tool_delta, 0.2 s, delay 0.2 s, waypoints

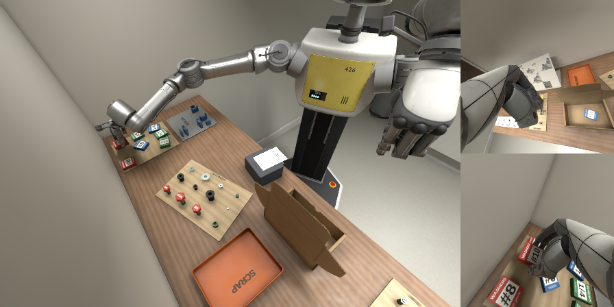R -553 656 678, -18 98 -12, -62 -1 79, 43, tips 14 21 134, 25 80 135, 7 80 135, -11 44 67. L 255 306 259, 0 100 0, 47 0 88, 0, tips 23 -48 86, 18 -52 135, 6 -47 80, -11 -44 72. Base. Camera 748, -6 75 65, 100 8 0

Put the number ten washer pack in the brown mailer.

R469435456502499473486t501515498i499492498m500492498r500501495 L501499500500500500500t500500500i500500500m500500500r500500500 B500500500
